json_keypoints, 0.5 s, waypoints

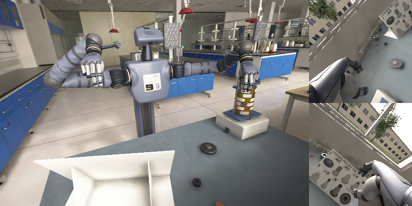R 420 -344 426, 26 -6 -96, 94 -20 26, 46, tips 15 16 125, 24 78 126, 6 78 125, -10 40 66, -22 39 60. L 525 349 323, 3 -2 -100, -85 52 -3, 47, tips 15 -16 125, 24 -78 125, 6 -78 125, -10 -40 66, -22 -40 59. Base. Camera 1054 -368 574, -86 34 -38, 39 92 -5
{"right": {"points": [389.2, -337.6, 542.0, 388.7, -337.7, 417.5, 451.4, -350.9, 434.9], "thumb": [15.4, 16.2, 124.5], "index": [23.9, 77.7, 125.6], "middle": [6.1, 77.6, 125.2], "ring": [-9.7, 39.9, 65.9], "little": [-21.5, 38.7, 59.7]}, "left": {"points": [521.8, 350.8, 442.6, 496.1, 366.5, 321.6, 553.8, 331.6, 323.6], "thumb": [14.9, -15.6, 124.7], "index": [23.9, -77.9, 125.1], "middle": [6.3, -78.3, 125.5], "ring": [-10.2, -40.3, 65.6], "little": [-21.8, -39.5, 59.0]}, "base": [0.0, 0.0, 0.000]}

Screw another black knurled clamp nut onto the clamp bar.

{"right": {"points": [389.3, -337.5, 542.1, 388.8, -337.5, 417.6, 451.5, -350.8, 435.0], "thumb": [15.3, 15.9, 124.3], "index": [23.9, 77.8, 125.6], "middle": [6.0, 77.7, 125.1], "ring": [-9.8, 39.8, 65.8], "little": [-21.3, 38.6, 59.7]}, "left": {"points": [589.3, 175.6, 392.1, 562.2, 187.6, 271.0, 623.9, 160.4, 273.3], "thumb": [15.1, -16.1, 124.8], "index": [23.9, -78.1, 125.1], "middle": [6.3, -78.4, 125.4], "ring": [-10.3, -40.7, 65.3], "little": [-21.5, -39.5, 58.7]}, "base": [-0.1, 0.0, 0.001]}
